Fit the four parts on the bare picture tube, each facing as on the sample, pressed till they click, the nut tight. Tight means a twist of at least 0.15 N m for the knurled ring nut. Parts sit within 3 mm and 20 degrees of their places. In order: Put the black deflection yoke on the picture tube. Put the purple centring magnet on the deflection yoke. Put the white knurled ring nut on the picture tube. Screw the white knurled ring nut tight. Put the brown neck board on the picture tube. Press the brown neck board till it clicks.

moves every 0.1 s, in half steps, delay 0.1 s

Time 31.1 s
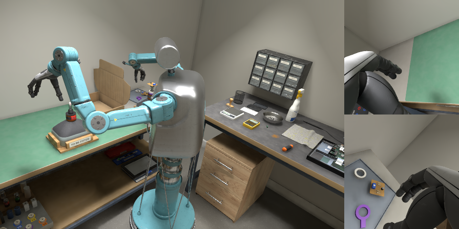C527 R455681727501600501555499583051t515514624i523580625m506580626e512621700 L383620493500600500599500488096t515512623i521394624m504394625e442630466

R513578526500516500500
R508556517500512500500
R505528509e493512498
R501508504e500510500
hold
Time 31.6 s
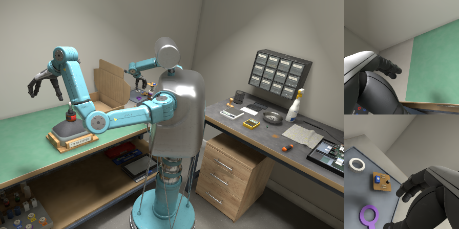C527 R458699733501600501566499576051t515514624i523580625m506580626e507624699 L383620493500600500599500488096t515512623i521394624m504394625e442629466

hold
hold
hold
R497522503
R493546510
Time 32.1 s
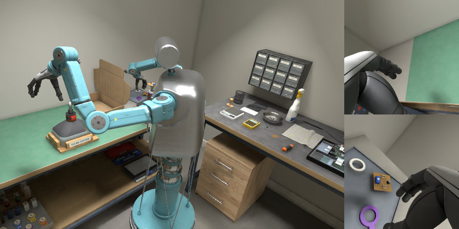C527 R458699734501600501566499576051t515514624i523580625m506580626e506625699 L383620493500600500599500488096t515512623i521394624m504394625e442629466

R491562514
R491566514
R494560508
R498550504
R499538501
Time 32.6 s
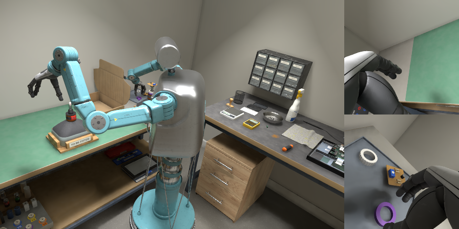C527 R456715737501600501566499576051t515514624i523580625m506580626e498630697 L383620493500600500599500488096t515512623i521394624m504394625e442629466

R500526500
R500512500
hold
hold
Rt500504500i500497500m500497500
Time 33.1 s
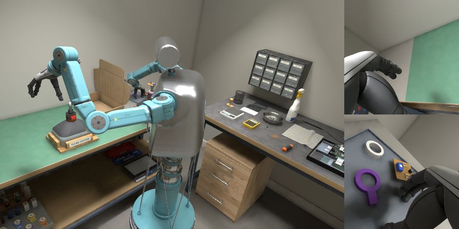C527 R456720737501600501565499576051t515514624i523580625m506580626e496632696 L383620493500600500599500488096t515512623i521394624m504394625e442629466

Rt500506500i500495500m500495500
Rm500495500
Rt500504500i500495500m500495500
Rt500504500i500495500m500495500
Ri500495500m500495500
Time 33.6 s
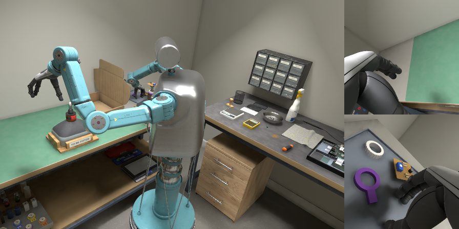C527 R456720737501600501565499576041t515519624i523575625m506574626e496632696 L383620493500600500599500488096t515512623i521394624m504394625e442629466

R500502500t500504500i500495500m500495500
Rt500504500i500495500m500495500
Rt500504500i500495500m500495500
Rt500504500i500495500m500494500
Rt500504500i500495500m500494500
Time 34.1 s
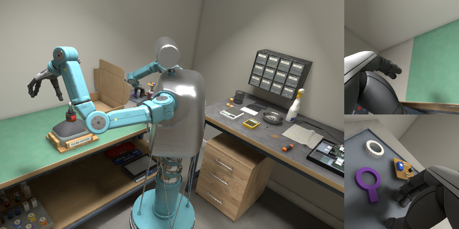C527 R456720737501600501565499576028t515523624i523566625m506566626e496632696 L383620493500600500599500488096t515512623i521394624m504394625e442629466

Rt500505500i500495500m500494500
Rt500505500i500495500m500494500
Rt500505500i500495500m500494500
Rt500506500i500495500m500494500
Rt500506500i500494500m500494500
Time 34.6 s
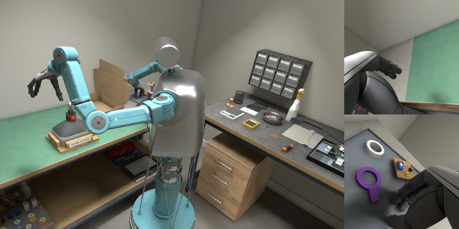C527 R456720736501600501565499576016t515528625i524559626m506557626e496632696 L383620493500600500599500488096t515512623i521394624m504394625e442629466

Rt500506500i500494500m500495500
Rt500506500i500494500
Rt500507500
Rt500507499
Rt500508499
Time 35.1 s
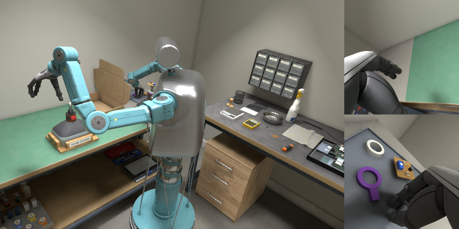C527 R456720736501600501565499576000t515536625i524551626m506551626e496632696 L383620493500600500599500488096t515512623i521394624m504394625e442629466

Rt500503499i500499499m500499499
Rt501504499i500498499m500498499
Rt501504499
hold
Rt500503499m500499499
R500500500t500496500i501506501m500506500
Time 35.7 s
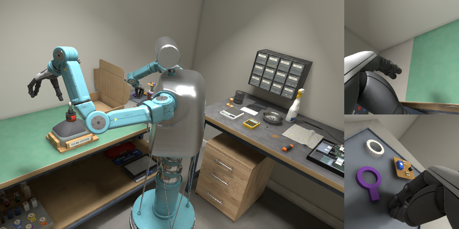C527 R456720737501600501565499576000t515540624i524550625m506550625e496632696 L383620493500600500599500488096t515512623i521394624m504394625e442629466

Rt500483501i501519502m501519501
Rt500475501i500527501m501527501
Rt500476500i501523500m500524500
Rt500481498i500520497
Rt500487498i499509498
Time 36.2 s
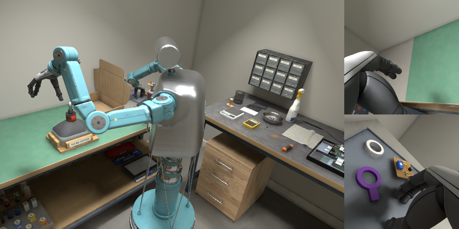C527 R456720737501600501565499576049t515515625i525577626m507578626e496632696 L383620493500600500599500488096t515512623i521394624m504394625e442629466

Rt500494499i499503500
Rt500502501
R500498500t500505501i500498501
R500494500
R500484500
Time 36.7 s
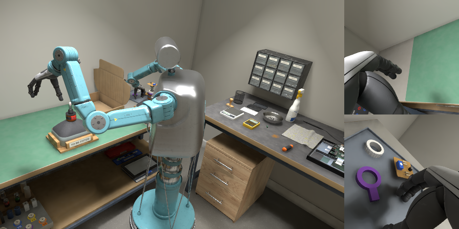C527 R456719737501600501565499576053t515512624i524580626m507580625e496632696 L383620493500600500599500488096t515512623i521394624m504394625e442629466

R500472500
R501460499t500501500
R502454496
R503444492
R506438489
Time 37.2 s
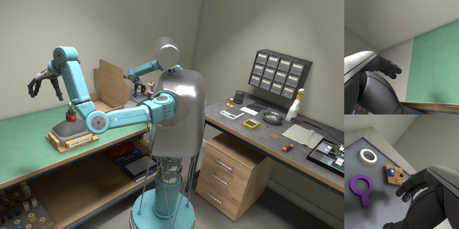C527 R456708736501600501565499576052t515514624i524580626m507580625e502628698 L383620493500600500599500488096t515512623i521394624m504394625e442629466

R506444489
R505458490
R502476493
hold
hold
